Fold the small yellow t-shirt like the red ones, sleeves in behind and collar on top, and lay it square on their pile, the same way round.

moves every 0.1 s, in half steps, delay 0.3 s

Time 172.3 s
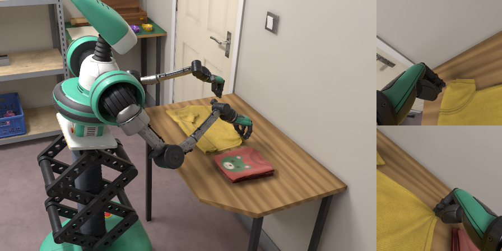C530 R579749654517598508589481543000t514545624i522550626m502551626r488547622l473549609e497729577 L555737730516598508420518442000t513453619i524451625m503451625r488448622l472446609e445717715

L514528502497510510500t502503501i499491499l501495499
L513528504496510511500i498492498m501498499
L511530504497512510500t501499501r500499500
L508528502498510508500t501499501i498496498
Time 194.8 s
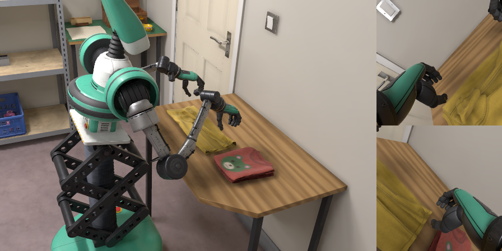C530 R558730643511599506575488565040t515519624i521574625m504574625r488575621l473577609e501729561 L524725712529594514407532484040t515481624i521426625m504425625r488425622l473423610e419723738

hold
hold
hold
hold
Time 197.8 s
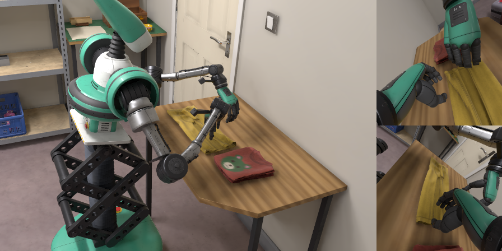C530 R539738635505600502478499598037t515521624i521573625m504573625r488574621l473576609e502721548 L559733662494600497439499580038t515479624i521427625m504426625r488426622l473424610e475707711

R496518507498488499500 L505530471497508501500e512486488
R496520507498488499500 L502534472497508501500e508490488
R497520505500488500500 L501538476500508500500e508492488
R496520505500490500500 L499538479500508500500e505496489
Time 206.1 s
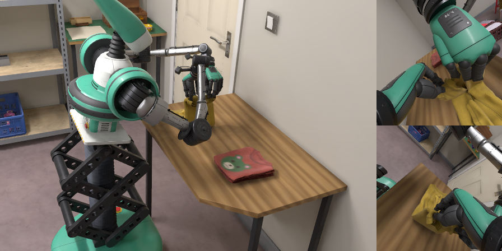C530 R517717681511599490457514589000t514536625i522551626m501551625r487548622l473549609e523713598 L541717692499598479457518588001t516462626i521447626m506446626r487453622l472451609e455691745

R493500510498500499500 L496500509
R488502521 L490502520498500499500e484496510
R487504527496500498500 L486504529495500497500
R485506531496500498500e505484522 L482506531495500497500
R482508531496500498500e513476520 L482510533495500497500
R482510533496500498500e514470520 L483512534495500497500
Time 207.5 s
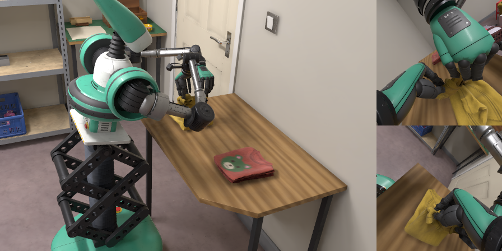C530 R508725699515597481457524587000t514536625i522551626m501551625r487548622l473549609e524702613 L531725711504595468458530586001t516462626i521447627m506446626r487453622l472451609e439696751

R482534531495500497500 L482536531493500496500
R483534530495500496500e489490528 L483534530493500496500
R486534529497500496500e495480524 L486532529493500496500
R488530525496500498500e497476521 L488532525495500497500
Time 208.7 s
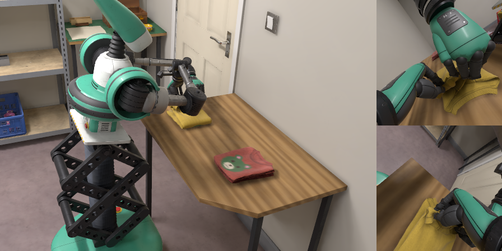C530 R500745716520594472459534585000t514536625i522551626m501551625r487547622l473549609e518695629 L523745728510589456461544581000t516462626i521447627m506446626r487453622l472451609e433704750

R500504500504500502500t506541477i497478489m503490494r500502500l499502500 L500502500505500503500t504458476i498524488m499512493r500498500l500498501
R500508500507500504500t503521491i498495497m502501498r499512501l498510501e511498487 L500506500509500504500t501480490i499508496m498499497r500492500l498489502
R501508498507500504500t501495499i499515501m501517501r499521501l499522501e513494486 L501508498511500505500t499507498i500486500m498487499r499481501l499478501
R498506499509500504500t501484500i500519500m501517500r499521500l501523500e511496486 L500506500513500506500t499519499i500482499m498483499r500480500l501477500
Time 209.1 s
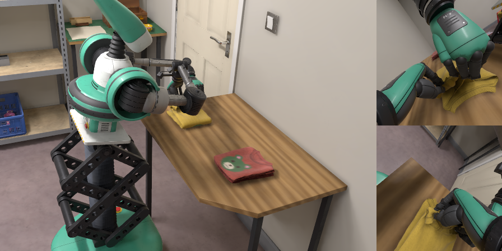C530 R499745717520594472459534585000t514536625i522551626m501551625r487547622l473549609e518696629 L523745728510590457461543581000t516462626i521447627m506446626r487453622l472451609e433703750

R500508500509500504500t501479500i500521499m502517499r501511499e511498486 L498506499513500506500t499523500i500480498m499483499l502485499
R500506500509500504500t500485500i500512498m502510499r501508499l501507499e511498487 L500504500511500505500t499515501i500490499m500491500r501490499l502493499
R499504502507500504500t500495500i500504499m501505500e510498489 L499504502511500505500t500504500m500498500
R499504502507500504500t500500501m500501501r500503500e507496490 L499502502511500505500i500501500
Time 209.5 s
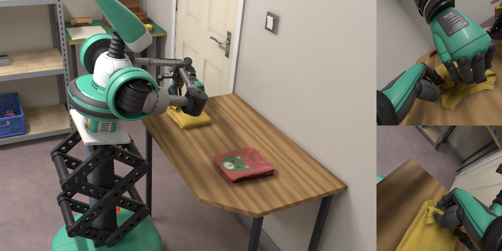C530 R499747717517596478458527587023t515528624i521566626m502567625r486569622l472572610e521695626 L523747729506593465459534585025t515472624i521432626m504431625r487434622l471428610e433702750

R495504506506500505500e502500496 L495502506509500504500t500499500
R492500512 L495500511505500503500i500501500
R489502519504500502500t500501500 L490502520504500502500
R486500529 L487500527504500502500
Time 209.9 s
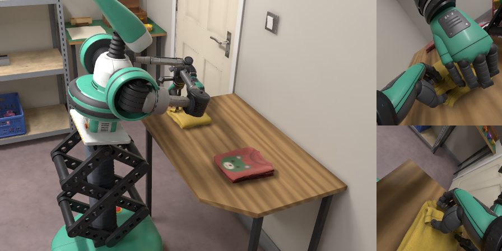C530 R499748718514598484457521588040t515519624i521574625m504574625r487574622l472575609e522694624 L523748729502596472458526587039t515480624i521426625m504427625r488426622l473424609e434700751

R483500534504500502500 L484500532504500502500
R482500536504500502500 L482500536504500502500
R483500534504500500500 L482500536505500503500
R484500532504500500500 L482500531e494486508
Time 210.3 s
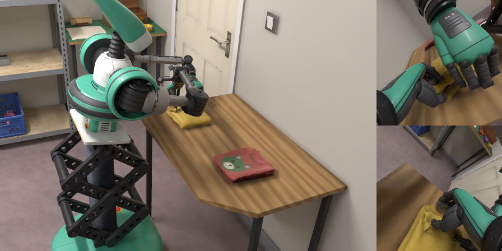C530 R497749722513598485457519588039t515520625i521574625m504574626r487574622l472576609e520694627 L521748733500597475457523588038t515480624i521427625m504427625r488426622l473424609e433700751

R487500527504500502500 L487500527504500502500
R488498521504500502500 L489498523505500503500
R490490515505500503500e496490507 L493492519
R493482510505500503500e505482503 L495484515
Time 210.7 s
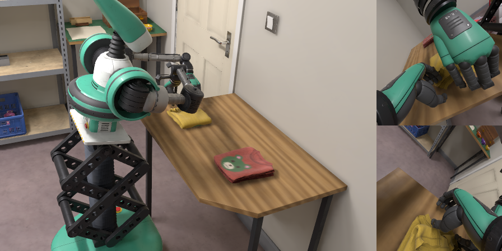C530 R493749730511599488457516589039t515520625i521574625m504574626r487574622l472576609e514695634 L517749742499598478457519588038t515480624i521427625m504427625r488426622l473424609e431697753

R495474506506500501500e509476500 L499476511
R495470502504504500500e511480496 L504470511
R496468494507516499500e520484486 L508464506504496502500
R501470485510526498500e529490472 L512466499506494505500
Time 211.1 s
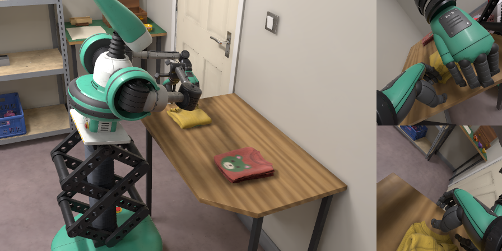C530 R491746734510599491456512589039t515520625i521574625m504574626r487574622l472576609e514692635 L515747746498598480457517589038t515480624i521427625m504427625r488426622l473424609e431696753

R506468474512532499500e536486462 L519464494507492508500
R510468462512534499500e537488456 L525462490510490507500
R513468451512534497500e535502446 L531458486510490507500
R517466442512534497500 L535456484508492506500
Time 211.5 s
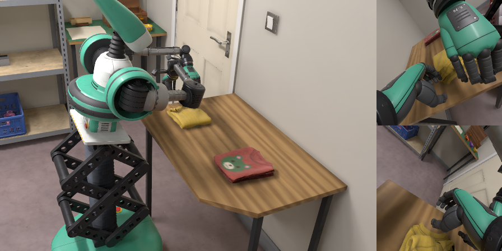C530 R491740732510599496470507595039t515520625i521574625m504574626r487574622l472576609e520688630 L517739747496598483454513588038t515480624i521427625m504427625r488426622l473424609e433693754

R523464431512534499500 L539454479508492506500
R529464423510534498500 L545452475508490506500
R533464414510534498500 L550448471508490506500
R531466413508532497500 L550450471508492506500
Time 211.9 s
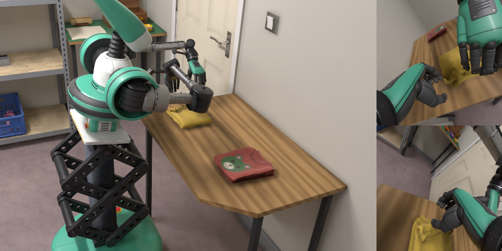C530 R494732721512599503495497600039t515520625i521574625m504574626r487574622l472576609e528688616 L524730744492599489447505585038t515480624i521427625m504427625r488426622l473424609e439689753

R521478443504520497500 L532468480
R508492479
hold
hold
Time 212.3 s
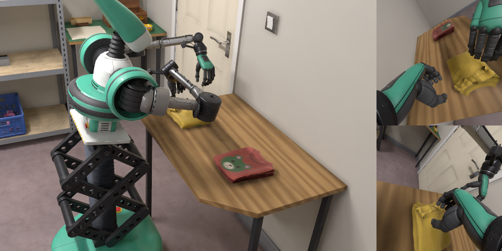C530 R501725703515598508519489597039t515520625i521574625m504574626r487574622l472576609e533688602 L534720738487599494442498581038t515480624i521427625m504427625r488426622l473424609e448685750

R500500500500500500500
hold
L501498498
L501500498
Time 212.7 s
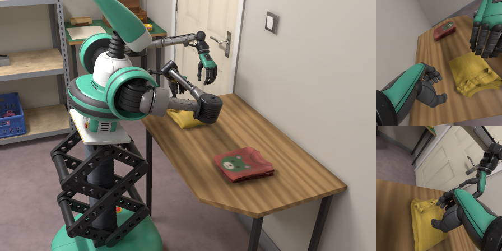C530 R501724702516598507520489597039t515520625i521574625m504574626r487574622l472576609e533688602 L534720738488599494442498581038t515480624i521427625m504427625r488426622l473424609e448685750

R499500502
hold
hold
hold
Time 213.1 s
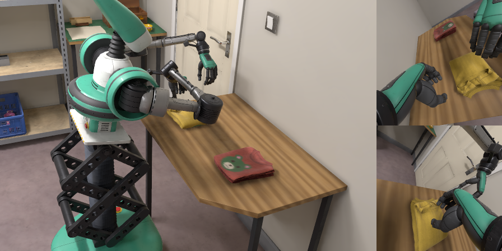C530 R501724702516598508520489597039t515520625i521574625m504574626r487574622l472576609e533688602 L535719737488599494442498581038t515480624i521427625m504427625r488426622l473424609e448685750

B499502497
B495508487
B490517474
B485526462
B482532452
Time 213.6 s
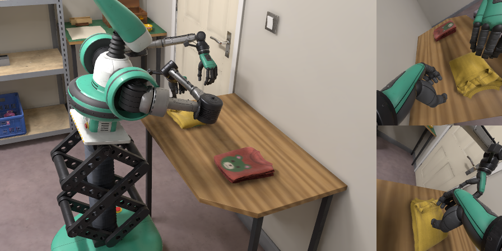C530 R502724702516598508521489597039t515520625i521574625m504574626r487574622l472576609e531688601 L535720737487599494443498582038t515480624i521427625m504427625r488426622l473424609e449685751

B480537444
B478540439
B477540439
B479538442
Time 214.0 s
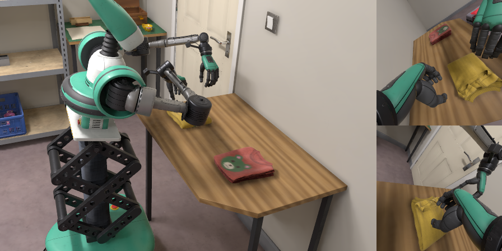C530 R498724700517598506533489594039t515520625i521574625m504574626r487574622l472576609e514688596 L536719731487599495453498588038t515480624i521427625m504427625r488426622l473424609e453685755

B481534448
B484528457
B488521468
B493512482
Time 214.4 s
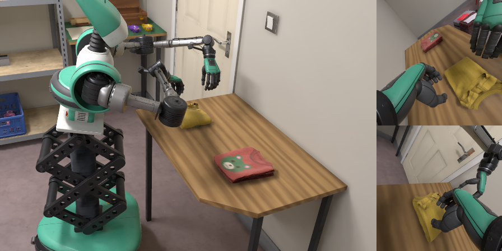C530 R494724698518598503549489586039t515520625i521574625m504574626r487574622l472576609e491688592 L537719721486599498470498595038t515480624i521427625m504427625r488426622l473424609e460685760

hold
hold
hold
hold
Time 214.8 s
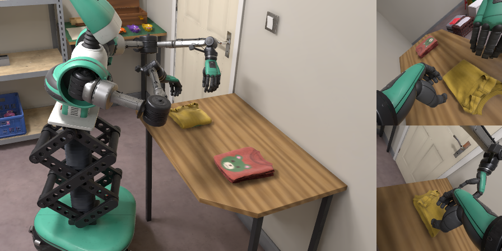C530 R493724698518598501556489582039t515520625i521574625m504574626r487574622l472576609e483688592 L537719717486599499478498597038t515480624i521427625m504427625r488426622l473424609e462685762

hold
hold
hold
hold
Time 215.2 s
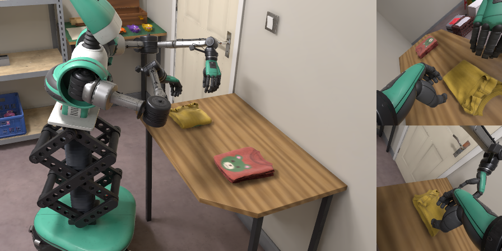C530 R493724697518598501556489582039t515520625i521574625m504574626r487574622l472576609e483688592 L537720717486599499478498597038t515480624i521427625m504427625r488426622l473424609e462685761

R511502491504514500500t500499500m500501500r500501500l500501500 L510500501500498500500t500501500i500499500m500499500r500499500l500499500
R521506481508530500500 L520500501500498502500
R528508476510536503500 L522500499502498502500
R528510476508536502500 L520502497502496502500
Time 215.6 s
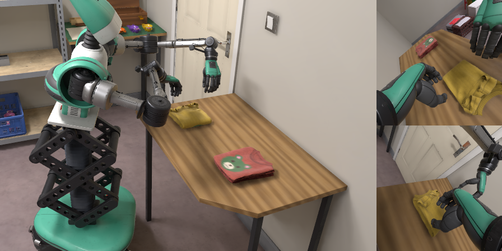C530 R493724697517598501556489582039t515520625i521574625m504574626r487574622l472576609e483688592 L537720717486599499478498597038t515480624i521427625m504427625r488426622l473424609e462685762

R525510478508534502500 L520502495
R523510481508534500500 L518504495500496500500
R521508481508536500500e498510502 L516504495500496500500
R519510483508536502500e498510504 L514506493500496502500
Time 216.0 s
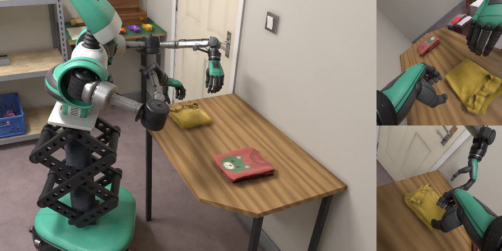C530 R499727692516599503576485563040t515519625i521574625m504575626r487575622l472576609e482693590 L542720717484599499475497597040t515481624i521426625m504426625r488425622l473423609e467684756

R521510483510534501500e496512506 L513506491
R519510485510534501500 L513506489502498500500
R517512487508534502500 L511508489502496500500
R517510489508534502500 L509510487500496502500
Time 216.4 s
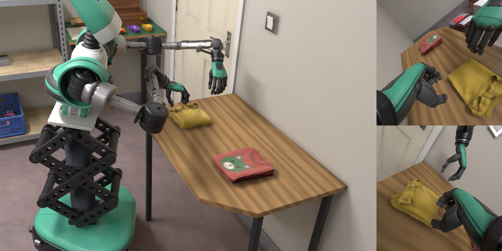C530 R504729688516599506591483539040t515519625i521574625m504575626r487575622l472576609e481696590 L545721715483598498473497596040t515481624i521426625m504426625r488425622l473423609e469683752

R515512491508534500500 L509510487500496502500
R512512493506534500500 L509510485
R512512493504534500500 L507512482504498502500
R510512495504532500500e500508526 L503516480504496502500
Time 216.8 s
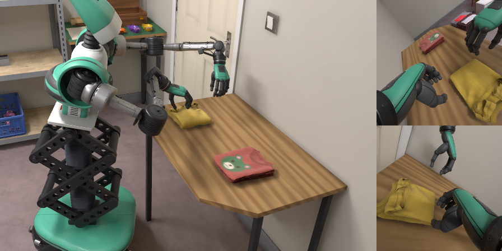C530 R508731685517598508598482513040t515519625i521574625m504575626r487575622l472576609e480700593 L548724712482598498470496595040t515481624i521426625m504426625r488425622l473423609e471683749

R510512495504532500500e499506524 L501520476504496502500
R510512495504532500500e496512526 L500526472504496502500
R510514495504532502500e494514526 L500528470504496502500
R510516497504530502500e494514526 L496532470504498502500
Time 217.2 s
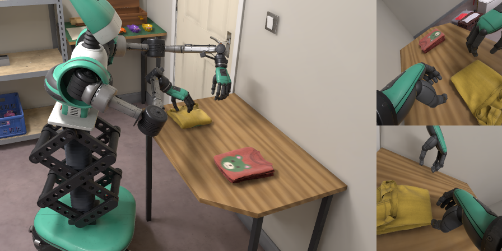C530 R510734684518598508598483487040t515519625i521574625m504575626r487575622l472576609e479702599 L549727708480598500468494595040t515481624i521426625m504426625r488425622l473423609e473684746

R510514499506530500500e494512528 L494530474504498502500
R508516497506532500500 L490530475504496502500
R506514498504532500500 L487528477
R506514498502530500500e494504530 L485526481
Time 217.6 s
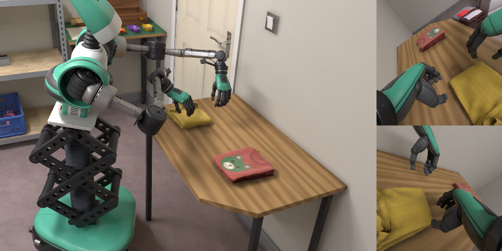C530 R513737683519598507592485464040t515519625i521574625m504575626r487575622l472576609e478705604 L549733702478598503466490594040t515481624i521426625m504426625r488425622l473423609e473687743

R506518498502526500500e507484522 L481528481
R508520498502524500500e515468519 L479528481500500500500
R508522498500522500500e513468523 L477530483
R506518500500520500500e509474523 L477524485
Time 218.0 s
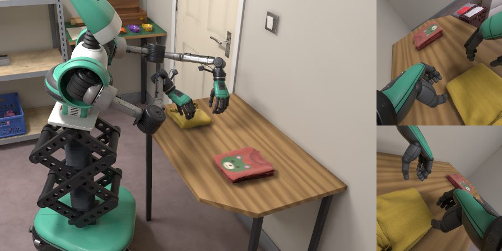C530 R514741682519598505581487443040t515519625i521574625m504575626r487575622l472576609e478706610 L546740697477597504465488593040t515481624i521426625m504426625r488425622l473423609e472691744

R502510500500512500500e505486514 L483516491
R500502500
hold
R500498498500500500500 L500498498
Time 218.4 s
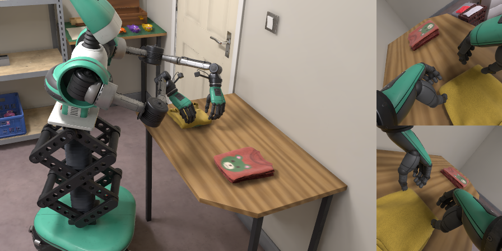C530 R516746682520598503571487431040t515519625i521574625m504575626r487575622l472576609e480700614 L541746694477597504465488593040t515481624i521426625m504426625r488425622l473423609e469694747

R500500498
R500504500 L500502500
R500508500502500500500 L500508500
R498510500504500500500 L500512498502500502500
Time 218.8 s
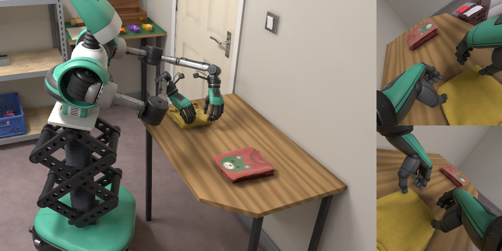C530 R516746682520598502571487431040t515519625i521574625m504575626r487575622l472576609e480700614 L541746694477597504465488593040t515481624i521426625m504426625r488425622l473423609e469694747

R498512498504500500500 L502512498
R500514498504500500500 L502512500
R500516498504500500500 L500516500502500502500
R500516498504500500500 L500516498
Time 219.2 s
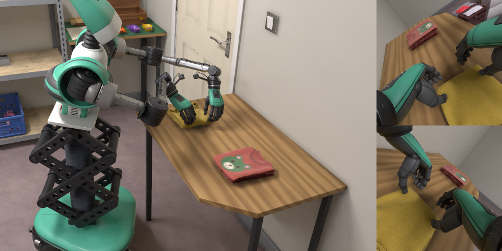C530 R516748682520598504571488430040t515519625i521574625m504575626r487575622l472576609e479702613 L541748694476597505465487593040t515481624i521426625m504426625r488425622l473423609e470695745

R500514498504500500500 L502516498
R498514498504500500500 L502514500502500500500
R498514498504500498500 L502512500502500502500
R500512498 L500510498
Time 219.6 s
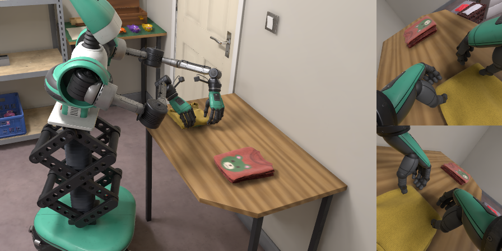C530 R516751681520598507571490430040t515519625i521574625m504575626r487575622l472576609e479704612 L541751693475597505465486593040t515481624i521426625m504426625r488425622l473423609e470696744

R500508498502500500500 L500510498
R500506498
Rt499500499
Lt500499500
